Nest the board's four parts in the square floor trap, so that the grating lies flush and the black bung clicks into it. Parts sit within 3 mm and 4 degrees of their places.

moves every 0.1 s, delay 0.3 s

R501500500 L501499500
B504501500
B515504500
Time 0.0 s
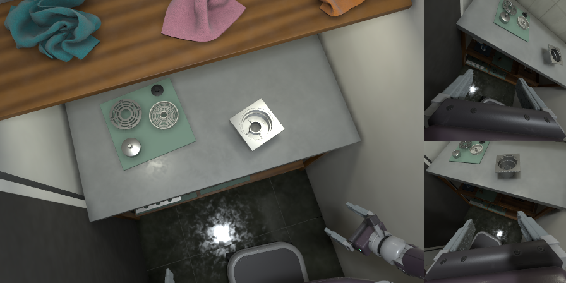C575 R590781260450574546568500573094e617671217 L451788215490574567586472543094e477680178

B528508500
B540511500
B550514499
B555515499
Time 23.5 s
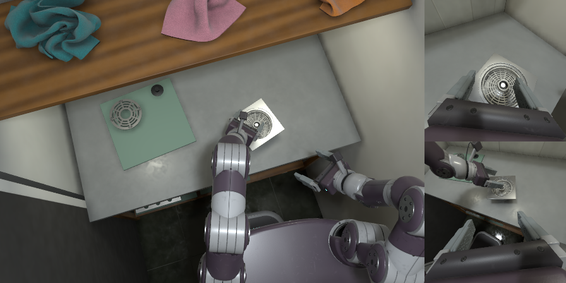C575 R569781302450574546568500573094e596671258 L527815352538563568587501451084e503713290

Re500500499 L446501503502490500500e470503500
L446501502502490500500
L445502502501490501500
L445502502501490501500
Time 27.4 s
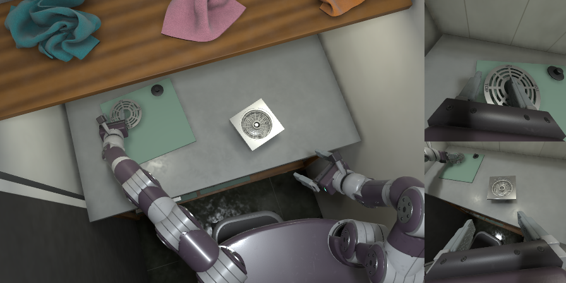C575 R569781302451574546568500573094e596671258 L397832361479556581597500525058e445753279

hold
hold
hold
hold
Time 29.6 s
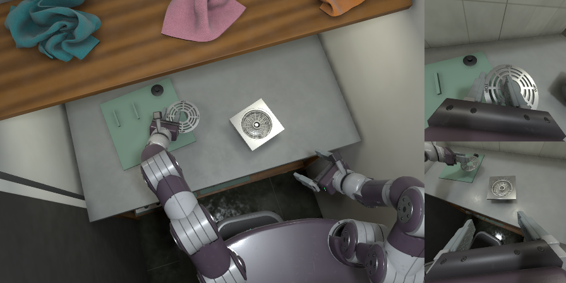C575 R569781302451574546568500573094e596671258 L459817359517556581598500479042e464722286

L559499496500511499500
L558499496501511499500
L558499495501511499500
L555499494500511500500
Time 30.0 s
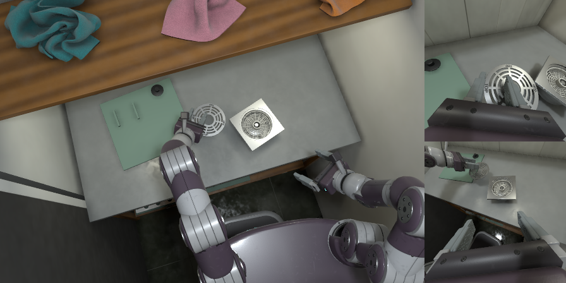C575 R569781302451574546568500573094e596671258 L484817358530556577593500463042e476720289

L551499495500510500500
L540499496500508499500
L528499497500506499500
L517498498500504500500
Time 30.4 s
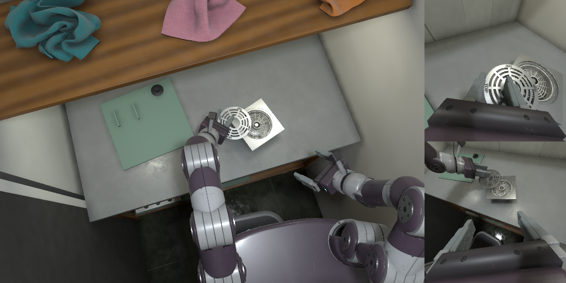C575 R569781302451574546568500573094e596671258 L509817356542556572586500449042e489720292

L509498498500502500500
L504499499
L501499499
hold
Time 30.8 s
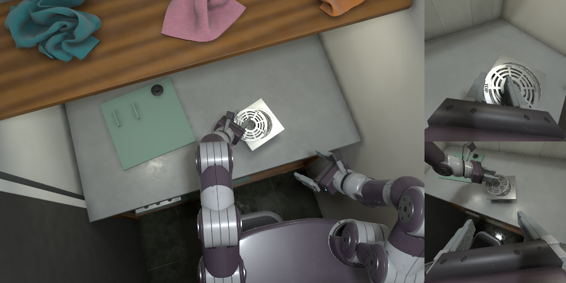C575 R569781302451574546568500573094e596671258 L522818355549556567581500441042e496720293

hold
hold
hold
L499499499
L498499499
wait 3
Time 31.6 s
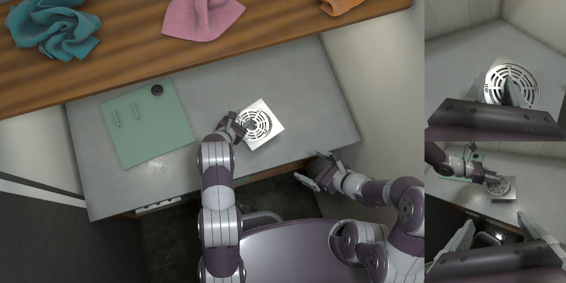C575 R569781302451574546568500573094e596671258 L523818355549556567581500441042e496720293

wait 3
L508499501
L514499504500500501500
L513500504500500502500
L509501503
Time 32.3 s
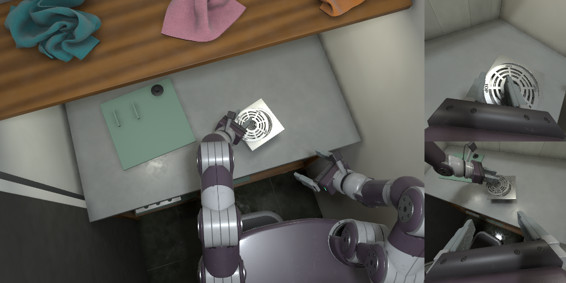C575 R569781302451574546568500573094e596671258 L523818356549556567581500441042e496720293

L505503501
L500503499
L499503498
L500502499
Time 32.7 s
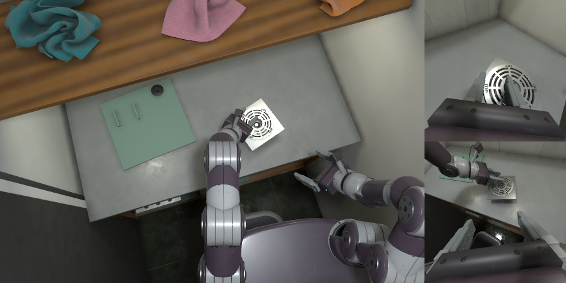C575 R569781302451574546568500573094e596671258 L529818358548557567581501441042e501721293

L500501499
hold
hold
hold
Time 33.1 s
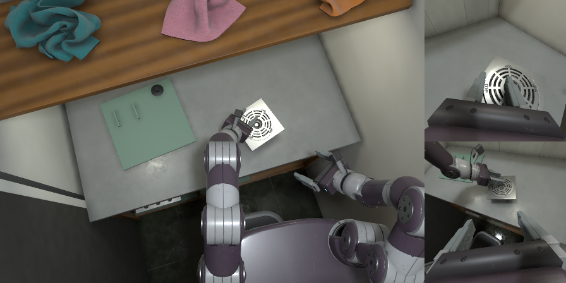C575 R569781302451574546568500573094e596671258 L529820358549556567581501441042e501723294

hold
L500499499
L500499499500500501512
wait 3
L499497499
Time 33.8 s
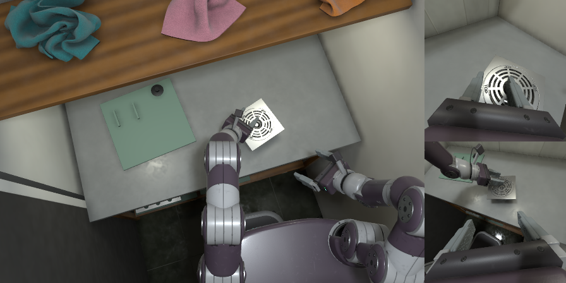C575 R569781302451574546568500573094e596671258 L529820357548557567581501441054e501723294

L497488500501498500500
L492480502501496500530
L478484506500494500500
L462491512500492500500
L454498515500491500500
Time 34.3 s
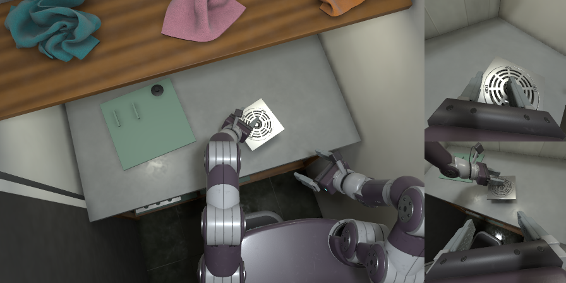C575 R569781302451574546568500573094e596671258 L528818358547557568582502442054e501721293

L452502515500491500500
L451503515501491499500
L451503515501491500500
L451503515500490500500
